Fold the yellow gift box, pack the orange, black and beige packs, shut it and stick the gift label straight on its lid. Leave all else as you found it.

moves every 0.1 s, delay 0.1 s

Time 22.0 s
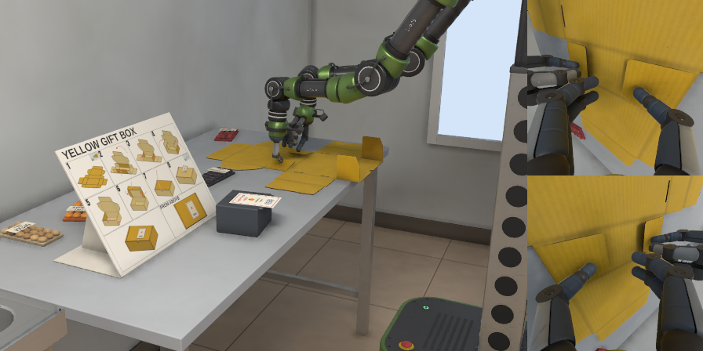C518 R525646782468582453463443427049t500465645i512531647m488531647e618572773 L514646759518582554465557425048t500535645i512469647m488469647e577572691

R501500497t500501501 L502500501t500499501
R501485497t500501501 L502485501
R501468498 L502468500
R505454501 L503454496
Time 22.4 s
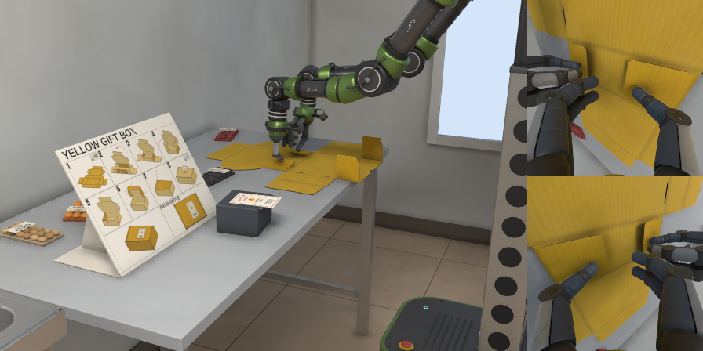C518 R525645782469582452463443427047t500467646i512531647m488531647e618572773 L514645760519582554465557426047t500533646i512469647m488469647e578573691

R512450503t500501500 L506450489t500499500
R525458507 L510458476
R537469511 L514469463
R552481518 L517481448
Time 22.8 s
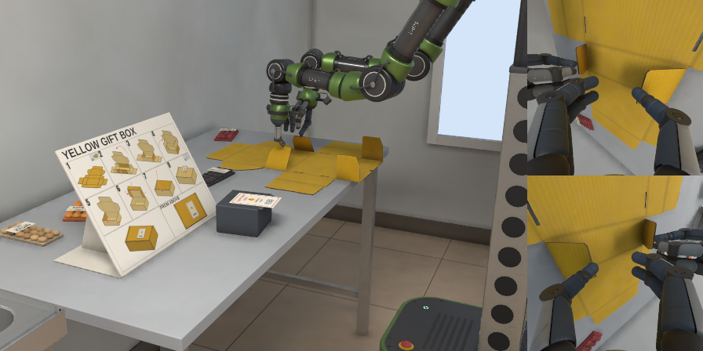C518 R529631783468582452463443427046t500468646i512531647m488531647e622575772 L516631756518582554465557426046t500532646i512469647m488469647e581575688

R562490524 L518490436
R567501534 L514500426
R567510543 L506510421
R564520552 L498520417
